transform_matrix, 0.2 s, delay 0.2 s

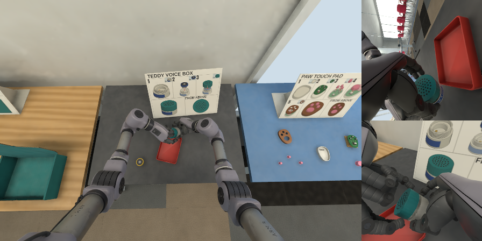R 475 47 83, -38 50 -78, 88 46 -13, 33, tips 15 13 124, 23 78 126, 5 45 63, -12 43 56, -28 40 51. L 456 75 108, 38 -59 -71, 84 55 -1, 67, tips 15 -5 124, 24 -88 125, 5 -88 125, -11 -40 66, -27 -38 60. Base. Camera 216 4 933, 36 3 -93, 8 -100 0
right matrix: -0.298 0.878 -0.375 0.475 0.736 0.461 0.495 0.047 0.608 -0.129 -0.783 0.083; gripper: 0.033; thumb: 0.015 0.013 0.124; index: 0.023 0.078 0.126; middle: 0.005 0.045 0.063; ring: -0.012 0.043 0.056; little: -0.028 0.040 0.051
left matrix: -0.398 0.836 0.378 0.456 0.588 0.549 -0.594 0.075 -0.704 -0.014 -0.710 0.108; gripper: 0.067; thumb: 0.015 -0.005 0.124; index: 0.024 -0.088 0.125; middle: 0.005 -0.088 0.125; ring: -0.011 -0.040 0.066; little: -0.027 -0.038 0.060
base: 0.000 0.000 0.000

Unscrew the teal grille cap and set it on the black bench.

right matrix: -0.319 0.818 -0.480 0.476 0.740 0.531 0.413 0.047 0.592 -0.223 -0.774 0.085; gripper: 0.018; thumb: 0.020 0.050 0.114; index: 0.020 0.043 0.114; ring: -0.012 0.042 0.056; little: -0.027 0.040 0.051
left matrix: 0.341 0.864 0.369 0.456 0.804 -0.066 -0.590 0.075 -0.486 0.499 -0.718 0.107; gripper: 0.056; thumb: 0.015 -0.011 0.124; index: 0.023 -0.080 0.125; middle: 0.005 -0.081 0.125; little: -0.027 -0.038 0.059
